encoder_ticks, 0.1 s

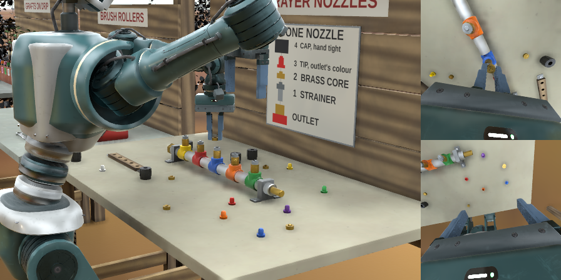R joints 134 55 -106 117 -59 97 -119, 353 -220 316, 0 0 -100, 0 -100 0, 110. L joints 99 32 -104 91 -82 81 -71, 498 133 131, 0 0 -100, -78 62 -1, 18. Torso joints 388. Base. Camera -441 -1351 499, 52 83 -21, 85 -53 0
3575,2670,841,3379,1382,3155,691,110,3176,2407,870,3081,1111,2969,1243,18,388,0,0,2048

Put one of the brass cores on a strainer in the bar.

3575,2670,841,3379,1382,3155,691,110,3169,2409,870,3044,1109,2971,1206,0,388,0,0,2048
